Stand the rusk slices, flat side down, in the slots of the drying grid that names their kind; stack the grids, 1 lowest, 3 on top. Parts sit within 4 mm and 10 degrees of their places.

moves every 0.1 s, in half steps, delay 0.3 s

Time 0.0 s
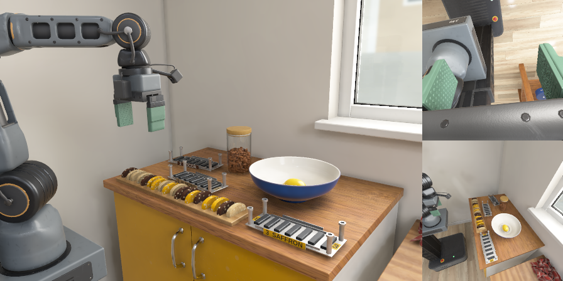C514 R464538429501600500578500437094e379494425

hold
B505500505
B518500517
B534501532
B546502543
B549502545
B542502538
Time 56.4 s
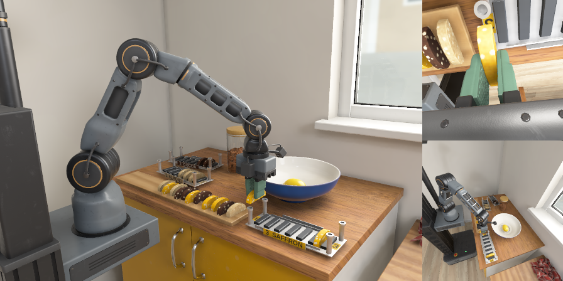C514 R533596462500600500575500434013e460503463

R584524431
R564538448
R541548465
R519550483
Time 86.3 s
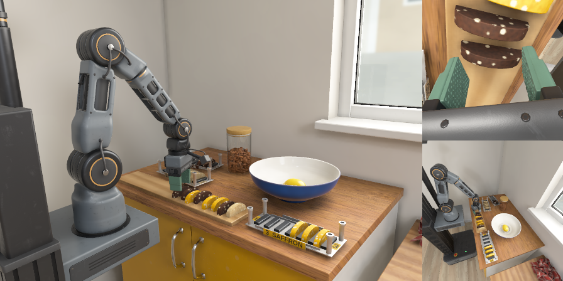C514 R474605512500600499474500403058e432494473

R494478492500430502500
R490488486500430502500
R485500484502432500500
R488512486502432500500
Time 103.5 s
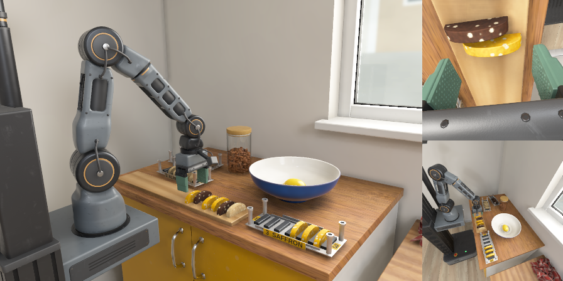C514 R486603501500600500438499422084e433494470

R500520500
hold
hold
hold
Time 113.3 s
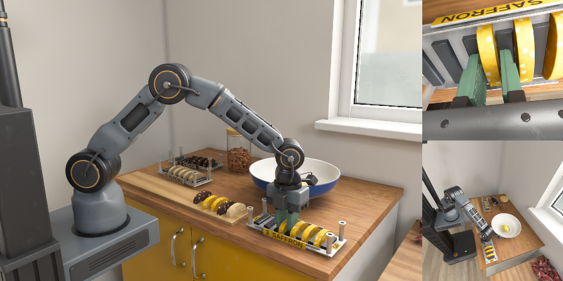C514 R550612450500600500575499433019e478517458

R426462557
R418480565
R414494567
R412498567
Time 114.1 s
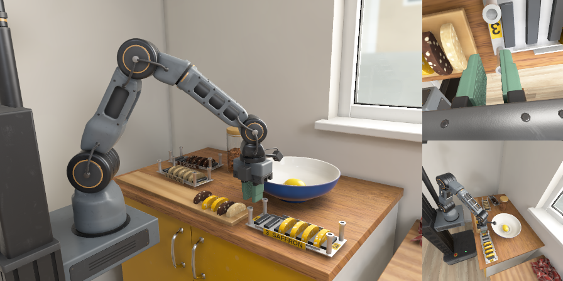C514 R527599468501600499575499433019e457501465

R414502567
R416504567
R426506559
R438510548
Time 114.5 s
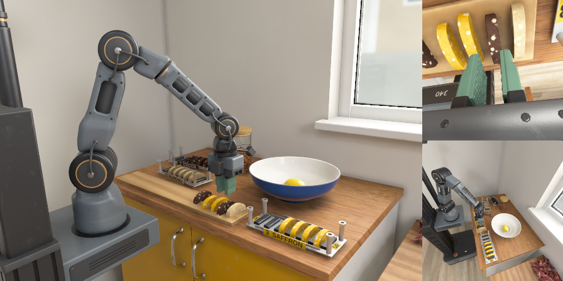C514 R509599482501600499575499433019e444496468

R457512534
R475514521
R490510510
hold
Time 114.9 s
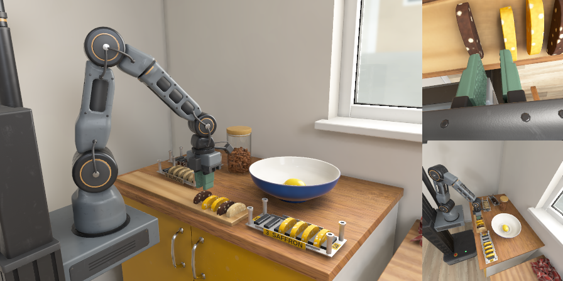C514 R494600494501600500575499433019e435494469

hold
hold
R504510504500498502500
R508522510
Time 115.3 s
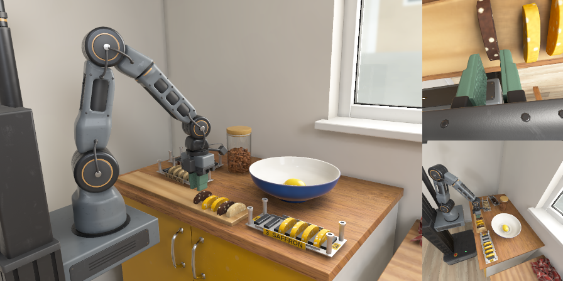C514 R490602497500600500575500433019e435494470

R510536512
R508542510502500500493
R504532504
R502516502
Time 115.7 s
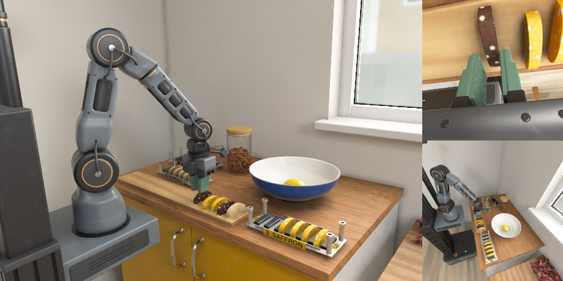C514 R492605498500600500575500434019e437495471

hold
hold
R500500500500500500497
hold
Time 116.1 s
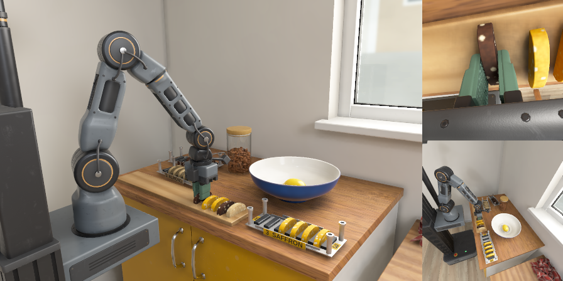C514 R492611499499600501575501434014e443496474

hold
R500500500500500500496
R500500500500500500508
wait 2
R500476500
R498452504
R493436528
R488440558498498500500
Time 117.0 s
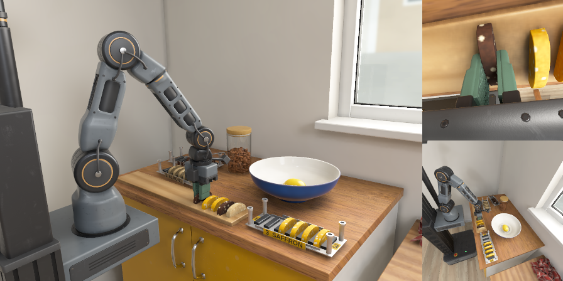C514 R492610499499600501575501434013e443496474

R485458587
R481478599500498500500
R480492605
R480498607502498500500
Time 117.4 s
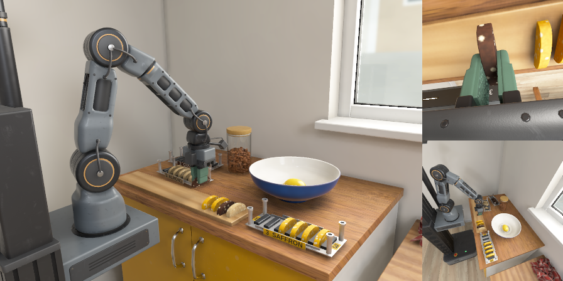C514 R491598507500600500576500435013e436494472

R480502605
R480502605500498500500
R480502607
R480502607502498500500
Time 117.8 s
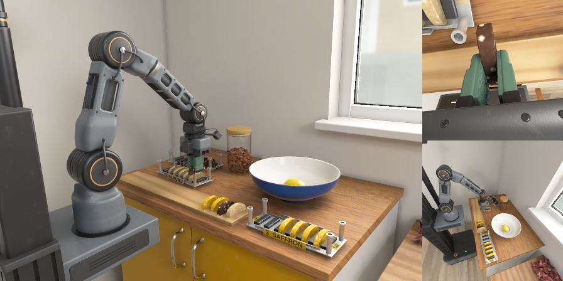C514 R486596528500600500576500436013e438496478

R480502605502496500500
R480502605
R480502605
R482502607500498500500
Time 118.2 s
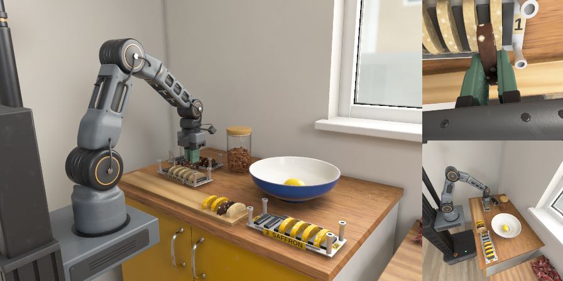C514 R482596550500600500577500437013e441500490

R482502605
R480502605502498500500
R480504605502498500500
R480504607
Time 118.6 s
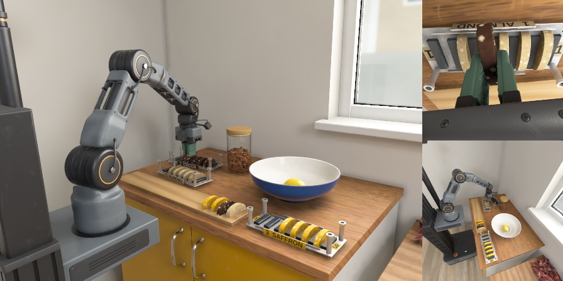C514 R478596572500600499578499438013e443507503

R482512607500498500500
R481520601
R485534579502496500500
R490542552
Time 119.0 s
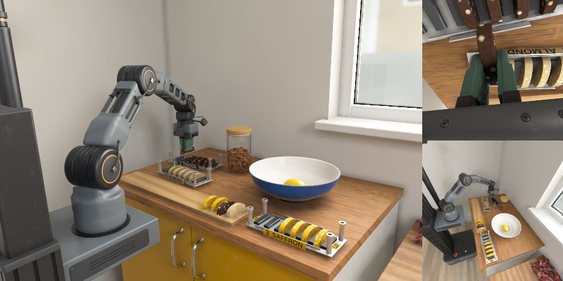C514 R473597594500600499579499439013e444518517

R497546524
R500546508
R502530500
hold
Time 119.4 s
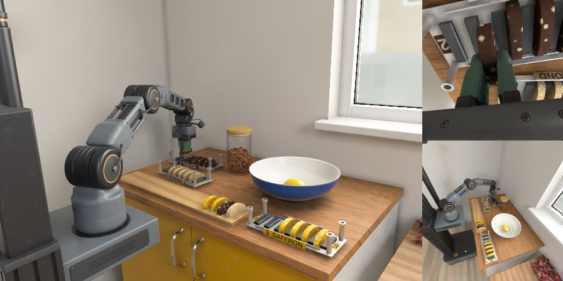C514 R470604609500600500580499440013e444534529

hold
hold
R502508500
R502514500500500502500
R502516500
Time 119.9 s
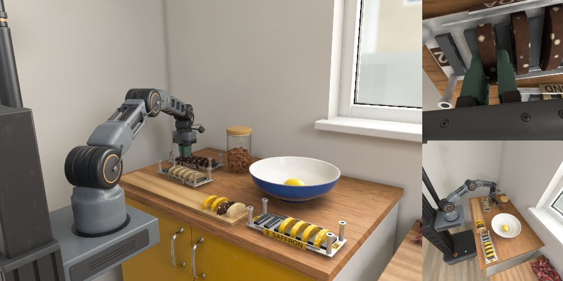C514 R470609609500600500580500440013e445538531

R500510500500500500510
R500504498500500500506
hold
hold
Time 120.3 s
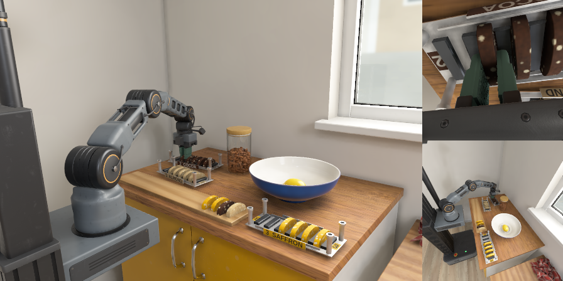C514 R471611609499600500580500440013e445539531

hold
hold
hold
hold
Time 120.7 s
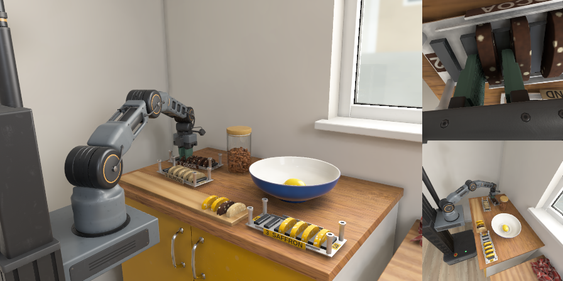C514 R471612609499600500580500440023e445539531

hold
R500476500
R500452494
R507440464
R515446427500502500500
R521464401
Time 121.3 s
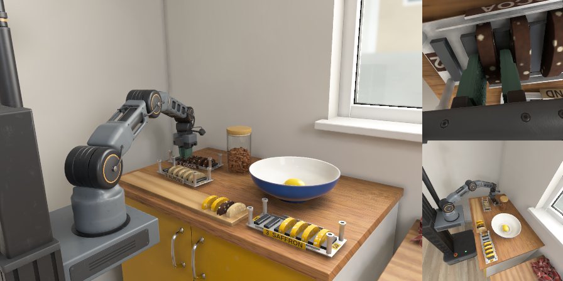C514 R471610609499600500580500440019e445538531

R522482393500502500500
R522494389
R524498387498502500500
R524500387
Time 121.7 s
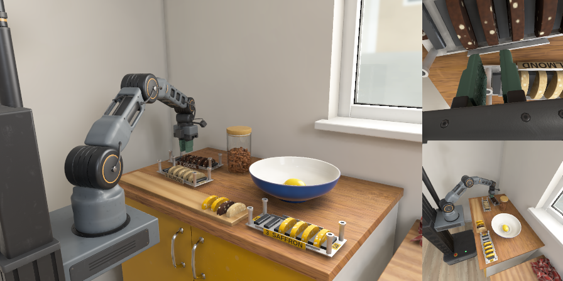C514 R473600596500600501580501440019e445523521

R524500391498502500500
R522500391500502500500
R522500389500502500500
R522500389
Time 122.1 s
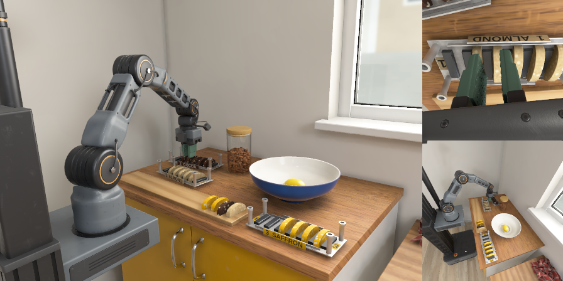C514 R478599573500600500579500439019e444509506

R524500389498502500500
R524500389
R524500391
R524500389500502500500
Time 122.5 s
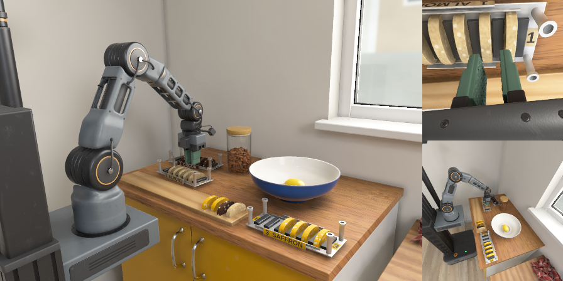C514 R483599550500600501578501438019e443501493

R524500389
R524500389498502500500
R524500391498502500500
R526500391
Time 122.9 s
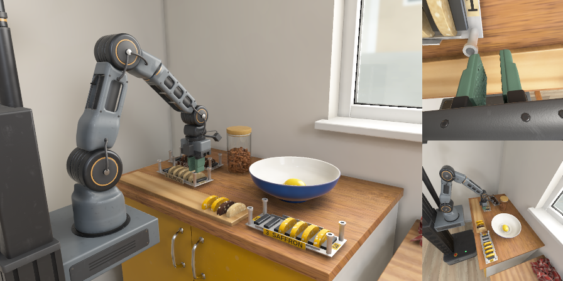C514 R488599527500600501577501437019e440497481

R526502393498502498500
R523506407498502498500
R517508425
R512512448500502500500
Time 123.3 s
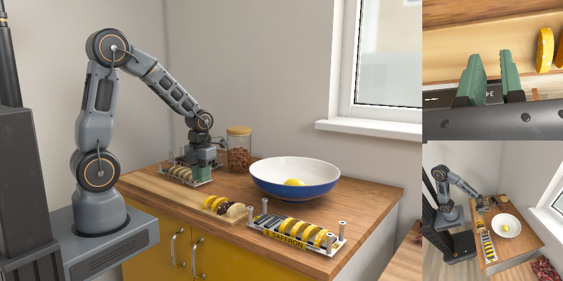C514 R493599504500600501577501436019e436494472

R509512468
R506508486
R502502496498500500500
hold
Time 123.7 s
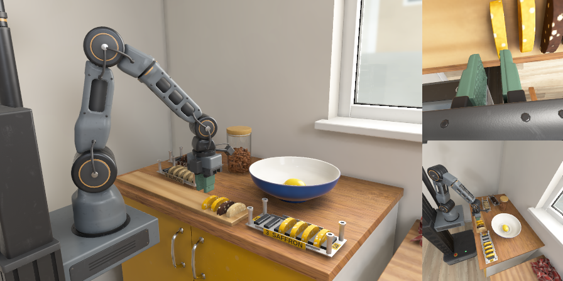C514 R496601488500600501576500435019e436494468

hold
R508512506
R512524508500498500500
R514538510
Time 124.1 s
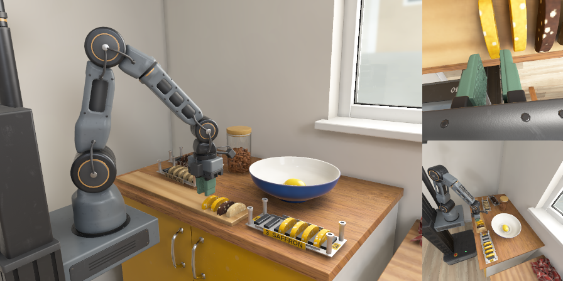C514 R497602486500600500575500434019e437494468

R510544510500500500493
R506534508
R502514502
hold
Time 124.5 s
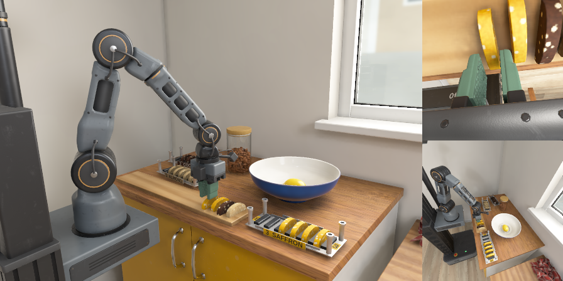C514 R499606487500600500576500435019e442495470

hold
hold
hold
R500500500
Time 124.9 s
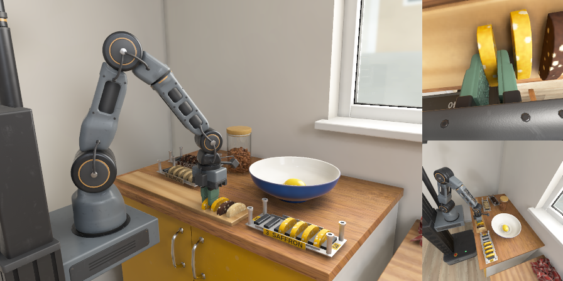C514 R499611488500600500576500435014e446497471

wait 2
R500476500
R504452498
R523438483
R549440466
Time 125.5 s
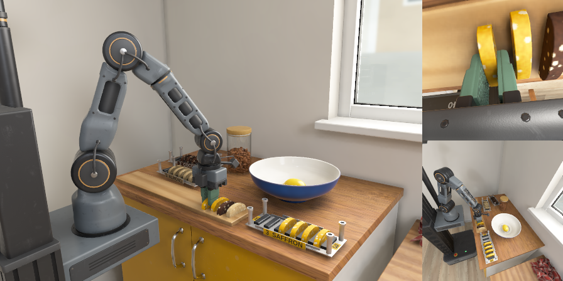C514 R499610488500600500576500435014e446497471

R570458450
R580478441
R584492439
R586498439500502500500
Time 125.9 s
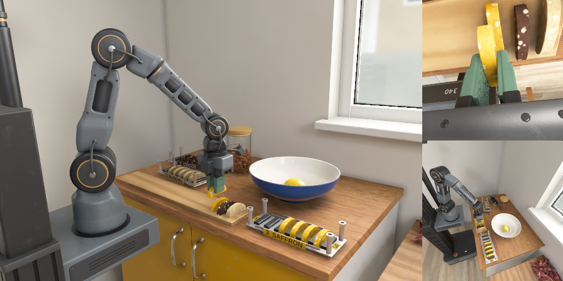C514 R506598484500600500576500435014e441495468

R586500439
R586504437
R586512437
R580520441
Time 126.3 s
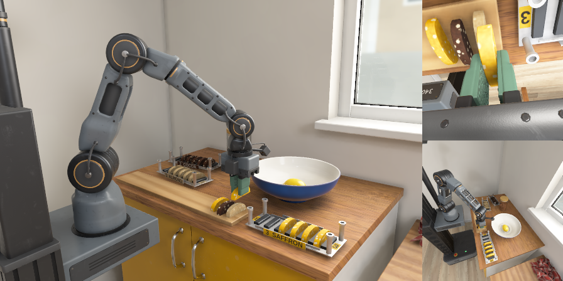C514 R523596471500600500575501434014e451498466

R562534456498502500500
R543544470
R522550487
R506546496500500498500
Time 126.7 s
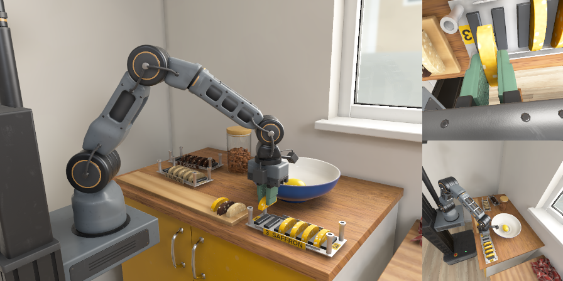C514 R540599458500600500575501434014e465506462

R500528500
R498510500
hold
hold
